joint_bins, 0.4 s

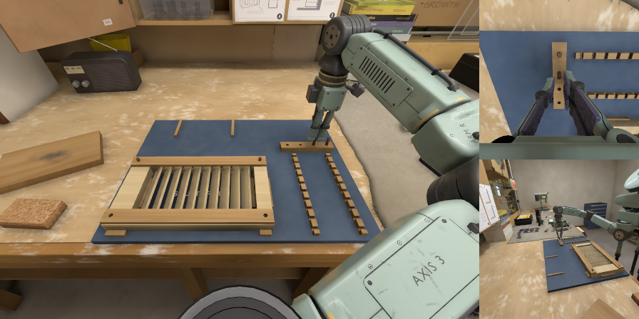R joints 69 107 -77 85 106 -104 -70, 719 -219 81, 0 0 -100, -100 -1 0, 16. Torso joints 600. Base. Head 0 44. Camera 238 0 433, 72 0 -69, 0 -100 0

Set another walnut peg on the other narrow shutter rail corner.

129 125 127 131 126 130 129 34 128 128 128 128 128 128
